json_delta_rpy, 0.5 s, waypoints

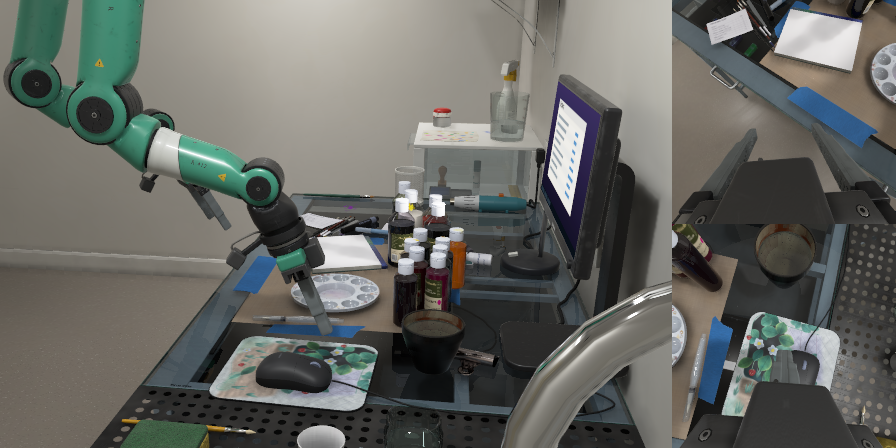R 195 -325 77, 30 -19 -93, -54 -84 0, 0. L 238 199 101, 48 0 -88, 0 -100 0, 80. Base. Camera -295 -1157 557, 50 81 -31, 85 -53 -1

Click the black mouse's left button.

{"right": {"position": {"x": -3.8, "y": -2.5, "z": -4.1}, "rotation": {"roll": 0.0, "pitch": 0.0, "yaw": -0.5}}, "left": {"position": {"x": 0.0, "y": 0.0, "z": -1.0}}, "base": {"forward": 0.0, "left": 0.3, "turn_left": 0.0}}
